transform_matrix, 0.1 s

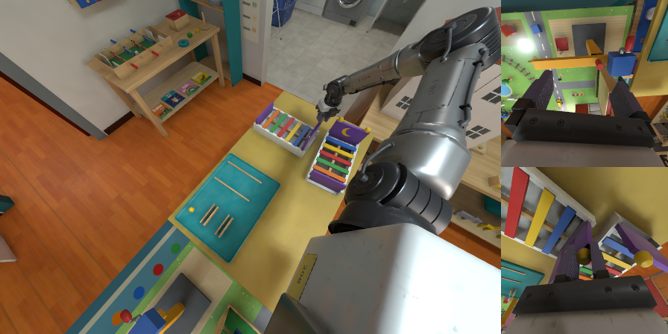R 210 -721 163, 0 0 -100, -72 -70 -1, 22. L 349 382 328, 8 -5 -100, -28 -96 2, 94. Base. Head -57 64. Camera 194 -52 796, 24 -36 -90, -84 -55 0
right matrix: 0.698 -0.716 0.005 0.210 -0.716 -0.698 0.004 -0.721 0.000 -0.006 -1.000 0.163; gripper: 0.022
left matrix: 0.956 -0.281 0.085 0.349 -0.278 -0.959 -0.049 0.382 0.095 0.024 -0.995 0.328; gripper: 0.094
base: 0.000 0.000 0.000
head: -0.993 1.125

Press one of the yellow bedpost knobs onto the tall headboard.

right matrix: 0.698 -0.716 0.002 0.208 -0.716 -0.698 0.006 -0.719 -0.002 -0.006 -1.000 0.163; gripper: 0.000
left matrix: 0.956 -0.281 0.084 0.349 -0.278 -0.959 -0.049 0.383 0.095 0.023 -0.995 0.329
head: -0.991 1.125
